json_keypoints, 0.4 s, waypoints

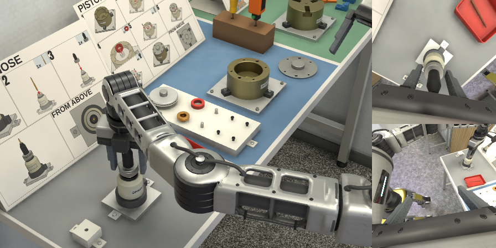R 276 -78 1197, 3 74 -67, 100 2 6, 110. L 590 286 960, 0 0 -100, -85 -52 0, 55. Camera -112 851 1815, 53 -56 -64, -73 -68 -1
{"right": {"points": [272.4, -166.7, 1278.0, 210.8, -79.2, 1193.3, 340.5, -76.7, 1201.3]}, "left": {"points": [590.1, 286.0, 1080.0, 557.8, 266.5, 960.1, 622.0, 305.6, 960.0]}}

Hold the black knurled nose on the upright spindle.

{"right": {"points": [272.5, -166.8, 1277.8, 210.8, -79.3, 1193.2, 340.6, -76.8, 1201.1]}, "left": {"points": [590.3, 285.6, 1080.9, 588.5, 247.9, 960.9, 591.8, 323.0, 960.8]}}
